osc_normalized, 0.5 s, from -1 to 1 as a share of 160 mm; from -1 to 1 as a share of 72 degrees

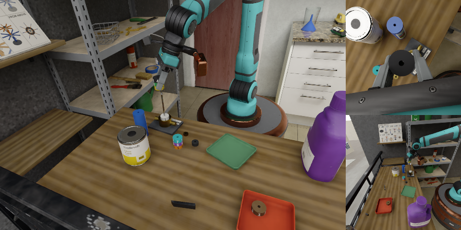R 624 -297 208, 23 -38 -90, -86 -52 0, 34. Camera 1254 -1 542, -76 -31 -57, -31 95 -9

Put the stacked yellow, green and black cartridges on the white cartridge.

[-0.024, -0.002, -0.049, 0.000, 0.000, 0.000, 0.56]
